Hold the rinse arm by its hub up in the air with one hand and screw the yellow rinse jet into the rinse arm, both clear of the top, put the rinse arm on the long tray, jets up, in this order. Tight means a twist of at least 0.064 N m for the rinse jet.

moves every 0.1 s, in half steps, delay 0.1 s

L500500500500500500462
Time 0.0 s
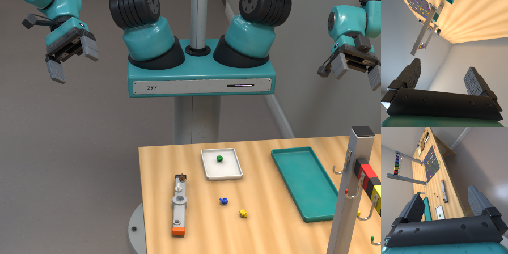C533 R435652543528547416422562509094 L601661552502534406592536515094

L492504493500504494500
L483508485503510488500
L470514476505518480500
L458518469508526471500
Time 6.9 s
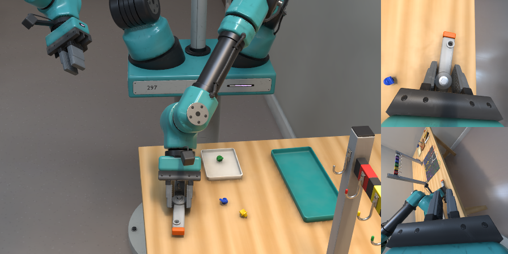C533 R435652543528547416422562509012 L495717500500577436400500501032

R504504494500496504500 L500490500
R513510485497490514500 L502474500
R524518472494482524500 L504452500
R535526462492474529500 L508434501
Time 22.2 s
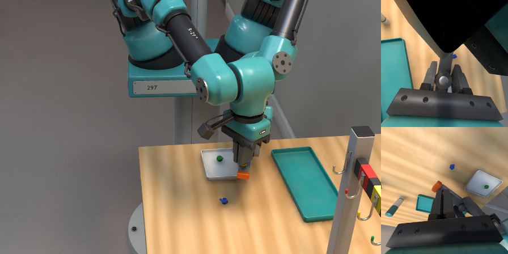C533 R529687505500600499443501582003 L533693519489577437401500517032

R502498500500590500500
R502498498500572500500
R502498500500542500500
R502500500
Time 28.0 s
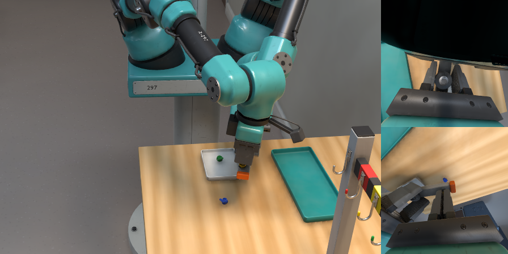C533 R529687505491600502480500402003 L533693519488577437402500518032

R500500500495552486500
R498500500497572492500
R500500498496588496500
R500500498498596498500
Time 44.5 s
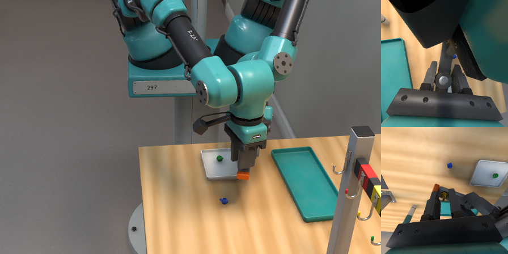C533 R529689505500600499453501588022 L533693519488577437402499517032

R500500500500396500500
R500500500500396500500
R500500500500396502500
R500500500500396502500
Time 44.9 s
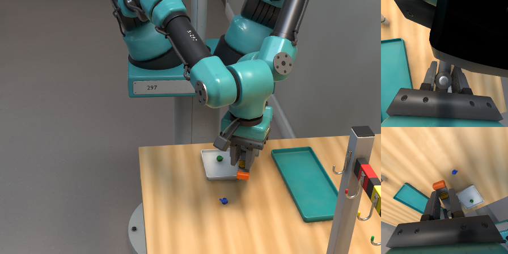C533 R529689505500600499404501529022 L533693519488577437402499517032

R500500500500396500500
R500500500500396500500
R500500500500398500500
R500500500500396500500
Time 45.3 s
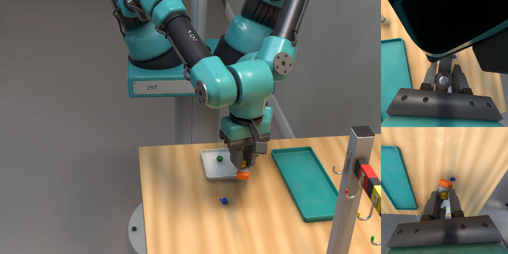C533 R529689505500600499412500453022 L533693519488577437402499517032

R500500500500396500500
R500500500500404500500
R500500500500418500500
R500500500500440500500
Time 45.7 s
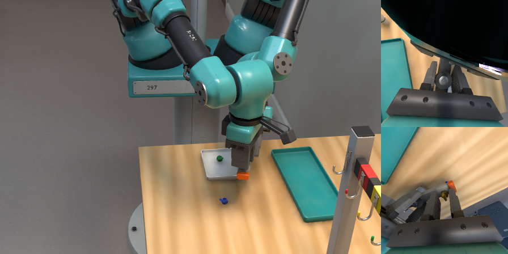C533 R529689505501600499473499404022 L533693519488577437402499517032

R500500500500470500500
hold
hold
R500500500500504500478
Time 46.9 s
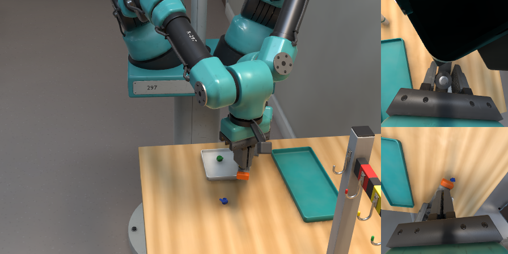C533 R529689505501600500407501462003 L533693519488577437402500518032

R500500500500602500500
R500500500500604500500
R500500500500604500500
R500500500502602498500
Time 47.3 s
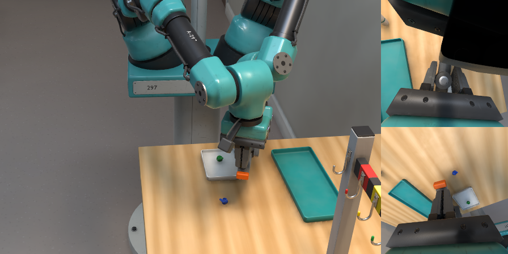C533 R529689505501600499407501538003 L533693519488577437402500518032

R500500500502604498500
R500500500500606500500
R500500500500604500500
R500500500502596498500
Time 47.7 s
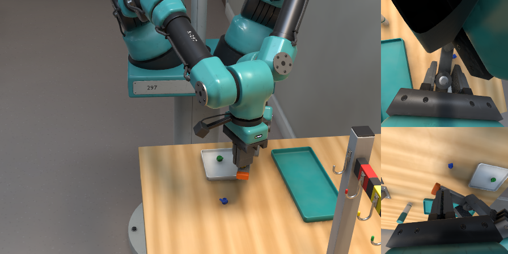C533 R529689505501600499460501592003 L533693519488577437402500518032

R500500500502584498500
R500500500500560498500
R500500500500530498500
hold
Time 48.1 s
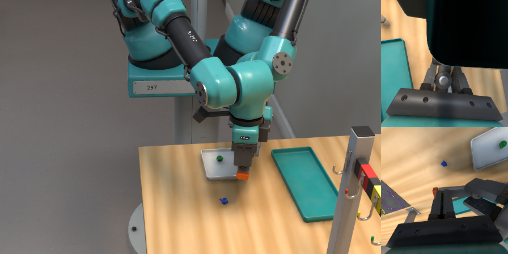C533 R529689505501600499514500599003 L533693519489577437402500518032

hold
R500500500500496498519
R500500500500486500500
R500500500498450500500
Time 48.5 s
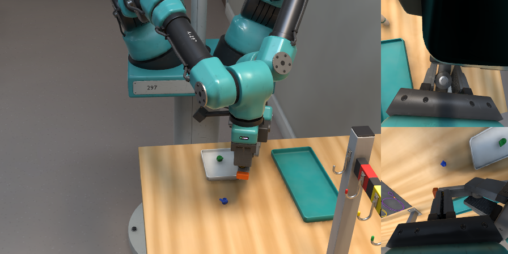C533 R529689505501600500513500599008 L533693519489577437402500518032

R500500502498414498500
R500498500500400498500
R500500500500398500500
R500502500500396500500
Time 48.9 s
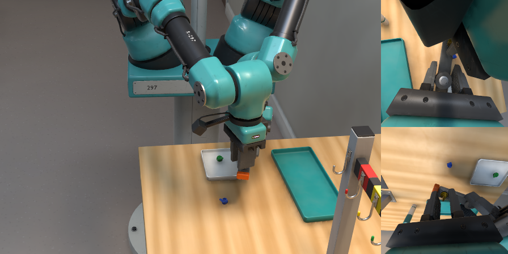C533 R529689505501600500452501588022 L533693519488577437402499517032

R500500500500398500500
R500500500498398500500
R500498500498396500500
R500500500500396500500
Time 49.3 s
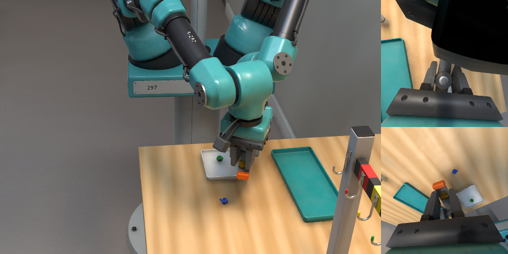C533 R529689505501600500404501529022 L533693519488577437402499517032

R500500500500396500500
R500500500498398500500
R500500500498398500500
R500500500500396500500
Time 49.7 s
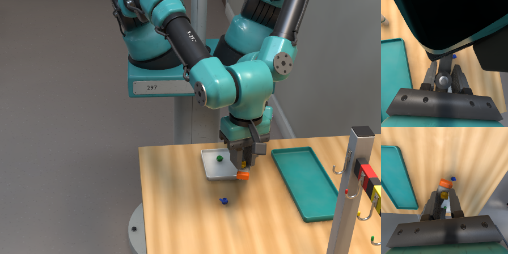C533 R529689505501600500411501454022 L533693519488577437402499517032

R500500500500394500500
R500500500500402500500
R500500500500416500500
R500500500500440500500
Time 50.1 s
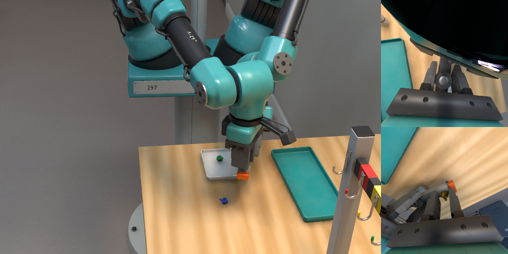C533 R529689505500600500466500406022 L533693519488577437402499517032

R500500500500470500500
hold
hold
R500500500500506500478
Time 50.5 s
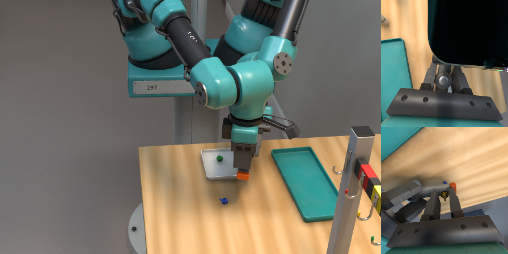C533 R529689505500600500486500401022 L533693519488577437402499517032

R500500500500516500500
R500500500500548500500
R500500500500584500500
R500500500500600500500
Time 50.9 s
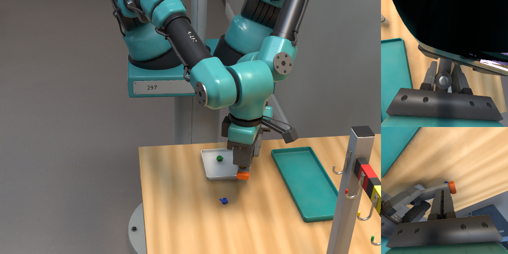C533 R529689505500600500461500408003 L533693519488577437402500517032

R500500500500604500500
R500500500500606500500
R500500500500604500500
R500500500500604500500
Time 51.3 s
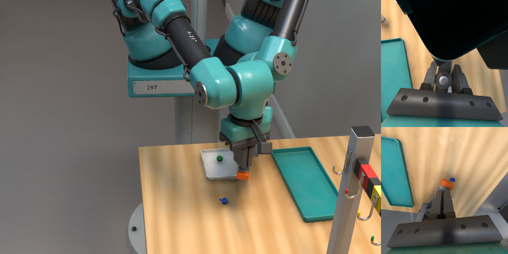C533 R529689505501600500407501462003 L533693519488577437402500518032

R500500500500602502500
R500500500500606502500
R500500500500604500500
R500500500500604500500
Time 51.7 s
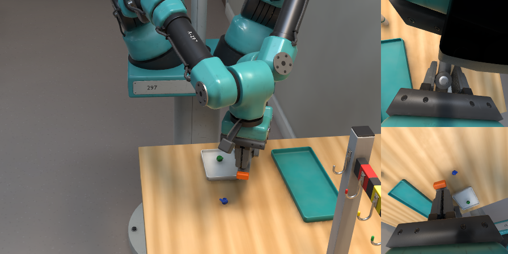C533 R529689505500600500408500538003 L533693519488577437402499518032

R500500500500604500500
R500500500500604500500
R498500500500602500500
R498500500500598500500
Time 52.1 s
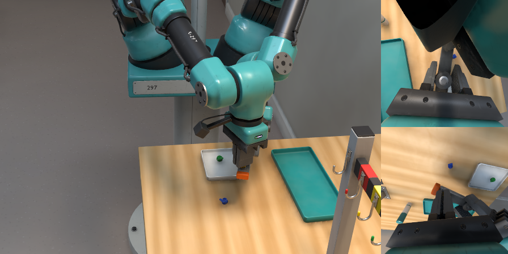C533 R529689505500600500461500592003 L533693519488577437402500518032

R500500500500584500500
R500500500500560500500
R500500500500530500500
hold
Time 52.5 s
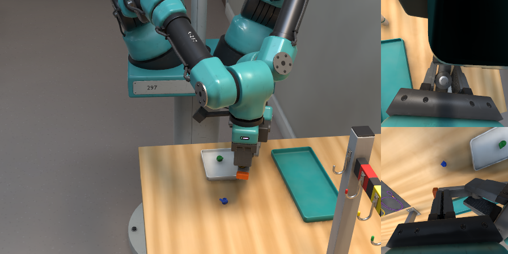C533 R529689505501600500514500599003 L533693519488577437402500518032

hold
R500500502500496500519
R500500502500484500500
R500500500500450500500
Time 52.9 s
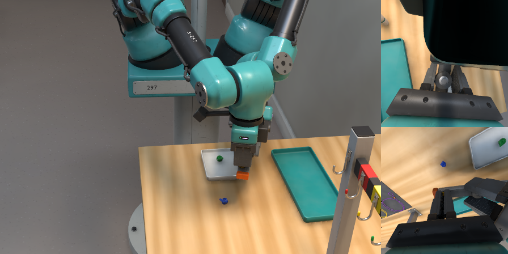C533 R529689505500600500513500599009 L533693519488577437402500518032

R500500500500416500500
R500500500500398500500
R500500500500396500500
R500500500500396500500
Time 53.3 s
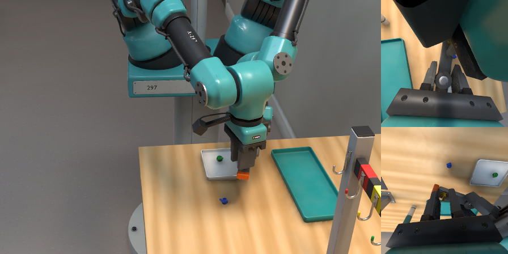C533 R529689505500600500453500588022 L533693519488577437402499517032

R500500500500396500500
R500500500500396500500
R500500500500398500500
R500500500500396500500
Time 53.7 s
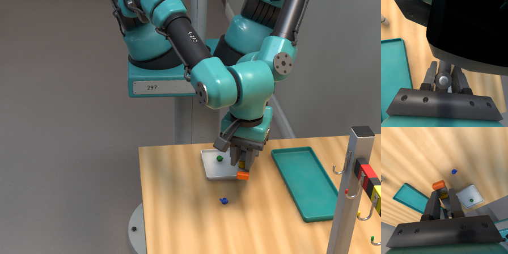C533 R529689505500600500404500529022 L533693519488577437402499517032

R500500500498396498500
R500500500498396498500
R500500500500398500500
R500500500500396500500
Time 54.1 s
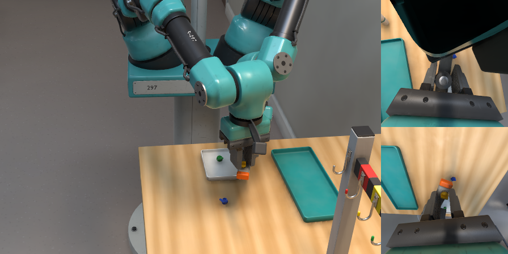C533 R529689505501600499411500454022 L533693519488577437402499517032

R500500498500396500500
R500500498500402500500
R500500500500416500500
R500500500500440500500
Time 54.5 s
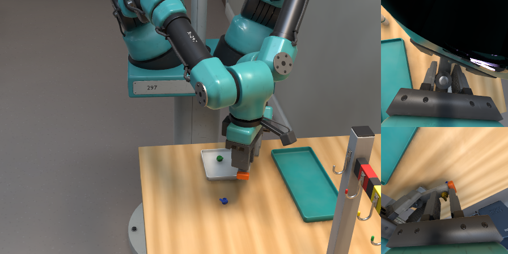C533 R529689505501600500473500404022 L533693519488577437402499517032

R500500500500472500500
R500500500500492500500
hold
hold
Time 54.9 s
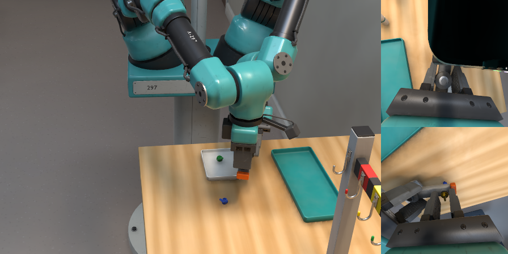C533 R529689505500600500486500401022 L533693519488577437402499517032

R500500500500504500478
R500500500500514500500
R500500500500550500500
R500500500500584500500
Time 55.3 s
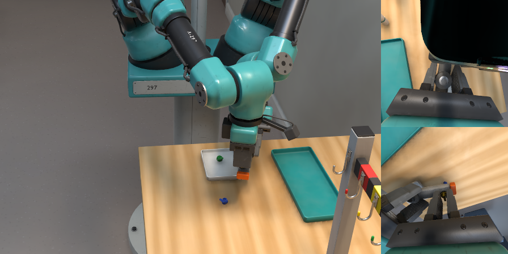C533 R529689505500600500477500403008 L533693519488577437402499517032

R500500500500602500500
R500500500500604500500
R500500500500602500500
R500500500500604500500
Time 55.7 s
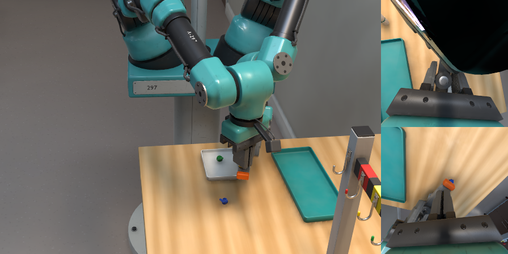C533 R529689505500600500417500444003 L533693519488577437402500518032

R500502500500604500500
R500502500500604500500
R500500500500606500500
R500500500500604500500
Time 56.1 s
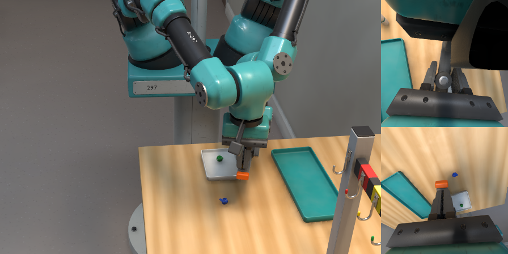C533 R529689505500600500402500520003 L533693519488577437402500518032

R500500500500602500500
R500500500500602500500
R500500500500604502500
R500502500500604502500
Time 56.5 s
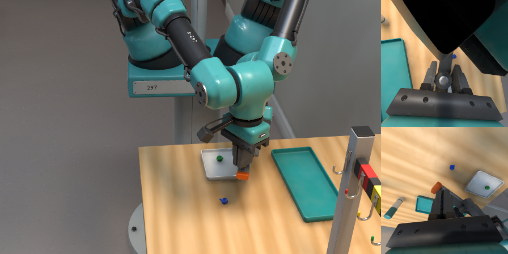C533 R529689505500600500444500583003 L533693519488577437402500518032

R500502500500598500500
R498500500500582500500
R498500500500560500500 L500498500
R500500500500530500500
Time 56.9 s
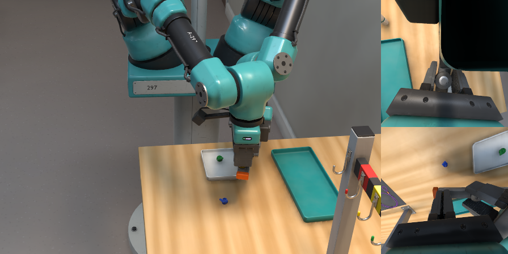C533 R529689505500600500511500599003 L533693519488577437402500518032

hold
hold
R500500502500496500519
R500500500500486500500
